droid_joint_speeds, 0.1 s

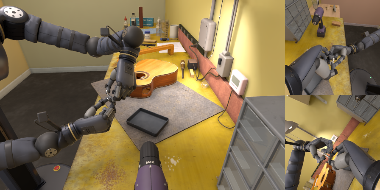R joints 53 8 -84 70 -123 -22 -86, 553 213 159, -18 96 20, 98 18 3, 3, tips 15 33 124, 16 58 126, 7 44 65, -10 42 58, -22 41 53. L joints 54 44 -36 82 95 -88 5, 548 212 171, -47 -38 -80, -79 59 18, 7, tips 18 -31 106, 18 -63 108, 6 -43 74, -10 -40 66, -21 -39 59. Torso joints 771. Camera 925 -146 495, -47 70 -53, 84 53 -4

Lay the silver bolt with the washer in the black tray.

[0.00, 0.00, 0.00, 0.00, 0.00, 0.00, 0.00, 1.00, 0.000, 0.000, 0.000, 0.000, 0.000, 0.000, 0.000, 0.000, 0.000, 0.000, 0.000, 0.000, 0.000, 0.000, 0.000, 0.00, 0.00, 0.00, 0.00, 0.00, 0.00, 0.00, 0.94, 0.000, -0.020, 0.000, 0.005, 0.024, 0.001, 0.000, 0.000, 0.000, 0.000, 0.000, 0.000, 0.000, 0.000, 0.000, 0.000]
